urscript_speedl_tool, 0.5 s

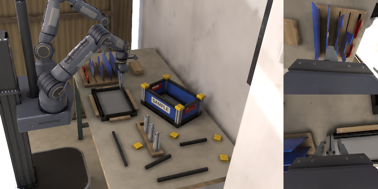R -82 1025 1753, 0 100 0, 31 0 -95, 45. L -207 940 1953, 0 100 0, -95 0 -32, 0. Base. Camera 1086, 2 54 84, 100 -4 0

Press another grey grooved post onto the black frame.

speedl(in_tool([0.003, 0.068, -0.145, 0.00, 0.00, 0.00]), a=5) # right
rq_move(151) # right
speedl(in_tool([-0.001, 0.000, 0.000, 0.00, 0.00, 0.00]), a=5) # left
rq_move(254) # left
set_base([0.000, 0.000, 0.000])
